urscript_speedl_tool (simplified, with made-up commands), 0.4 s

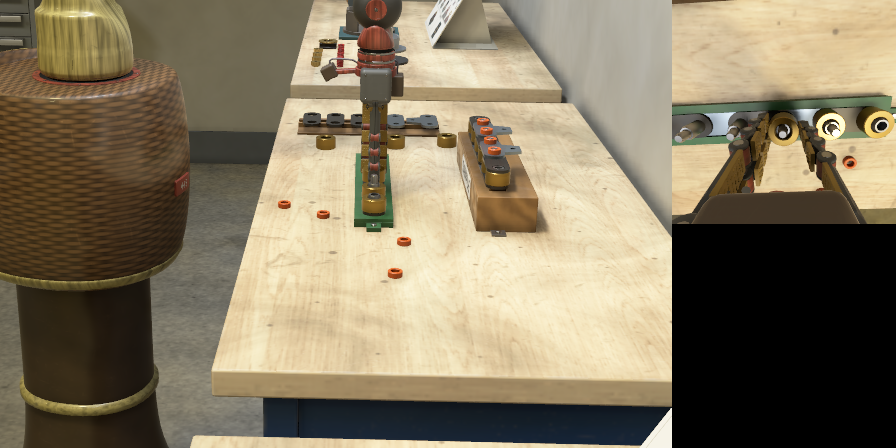R 73 566 1868, 0 100 1, -3 1 -100, 38. Base. Camera 623, 0 34 94, 100 -1 0

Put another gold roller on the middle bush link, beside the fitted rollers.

speedl(in_tool([0.001, 0.001, 0.024, 0.00, 0.00, 0.00]), a=5)
rq_move(197)
set_base([0.000, 0.000, 0.000])
